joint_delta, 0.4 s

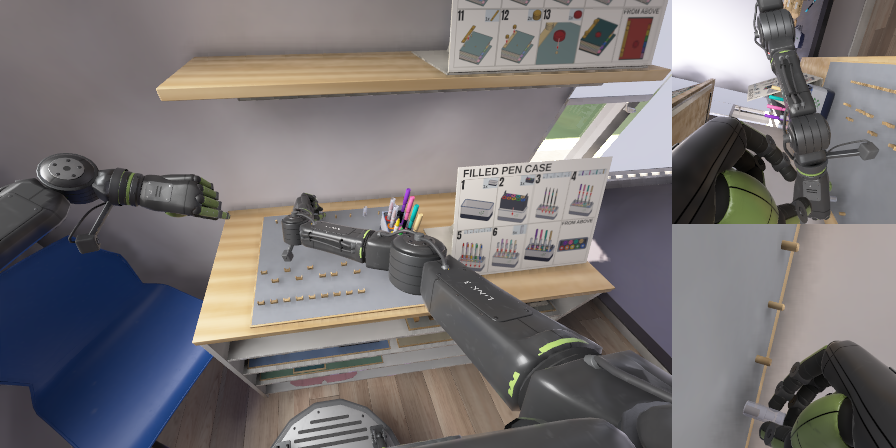R joints 64 -3 -87 48 -2 -63 24, 687 -31 43, 50 -69 -52, 81 59 0, 3, tips 19 32 125, 22 56 124, 5 45 115, -9 34 64, -20 35 59. L joints 70 60 -64 90 133 -62 -104, 515 197 224, 46 -43 -78, 38 89 -26, 5, tips 22 -31 124, 21 -64 125, 5 -37 69, -9 -34 64, -20 -36 59. Torso joints 395. Base. Camera 103 -8 585, 69 -9 -72, -13 -99 0

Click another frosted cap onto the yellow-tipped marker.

R522596527691528404457497t499510497i499492497m499502502r500500500l501499501 L500501500502499501501499t500500500i501500501m500500500r500501500l501500501 B500500500
